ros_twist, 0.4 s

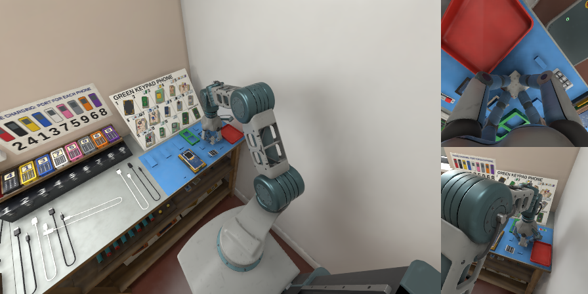R 541 -197 25, 0 0 -100, -16 99 0, 27, tips 0 -23 158, 25 0 158, 0 23 158, -24 0 158. Base. Camera 4 119 666, 54 -37 -76, -57 -82 0

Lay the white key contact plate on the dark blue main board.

twist: {linear: {x: -0.034, y: 0.058, z: 0.055}, angular: {x: 0.00, y: 0.00, z: 0.00}}
gripper: {position: 0.012}
thumb: {thumb_x: 0.000, thumb_y: 0.000, thumb_z: 0.000}
index: {index_x: 0.000, index_y: 0.000, index_z: 0.000}
middle: {middle_x: 0.000, middle_y: 0.000, middle_z: 0.000}
ring: {ring_x: 0.000, ring_y: 0.000, ring_z: 0.000}
cmd_vel: {linear: {x: 0.000, y: 0.000}, angular: {z: 0.000}}
